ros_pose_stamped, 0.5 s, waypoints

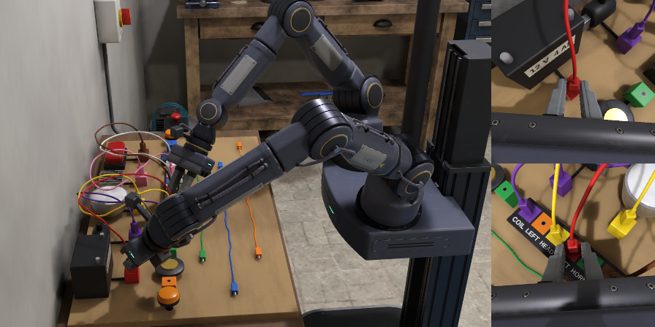R 580 77 72, 46 45 -77, 70 -71 0, 22. L 665 330 74, 45 -45 -77, -71 -70 0, 18. Camera 539 1444 913, -9 -87 -48, -100 10 0
right_pose: {position: {x: 0.5803, y: 0.0766, z: 0.0720}, orientation: {x: -0.869, y: -0.357, z: -0.316, w: 0.128}}
right_gripper: {position: 0.0217}
left_pose: {position: {x: 0.6651, y: 0.3303, z: 0.0739}, orientation: {x: 0.868, y: -0.362, z: 0.313, w: 0.130}}
left_gripper: {position: 0.0175}

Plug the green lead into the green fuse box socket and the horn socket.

right_pose: {position: {x: 0.5738, y: 0.0698, z: 0.0962}, orientation: {x: -0.869, y: -0.363, z: -0.312, w: 0.126}}
right_gripper: {position: 0.0177}
left_pose: {position: {x: 0.6582, y: 0.3362, z: 0.0990}, orientation: {x: 0.869, y: -0.368, z: 0.305, w: 0.127}}
left_gripper: {position: 0.0177}
